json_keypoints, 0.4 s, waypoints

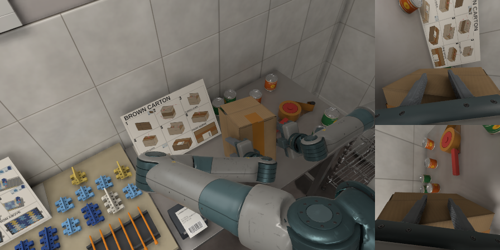R 576 -3 194, 81 6 -58, -58 -4 -81, 60. L 560 179 195, 81 6 -58, 58 5 82, 61. Base. Camera -10 443 1077, 64 -12 -76, -29 -95 -10
{"right": {"points": [478.6, -10.3, 264.0, 599.0, -1.4, 226.3, 552.5, -4.6, 161.5]}, "left": {"points": [462.0, 171.1, 264.8, 582.9, 180.4, 228.3, 536.5, 176.7, 162.6]}, "base": [0.0, 0.0, 0.000]}

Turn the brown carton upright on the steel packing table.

{"right": {"points": [457.7, -21.5, 215.5, 582.9, -11.5, 201.2, 549.5, -14.0, 128.9]}, "left": {"points": [441.8, 177.5, 217.0, 567.1, 187.9, 202.6, 533.2, 185.3, 129.8]}, "base": [0.1, 0.0, 0.000]}
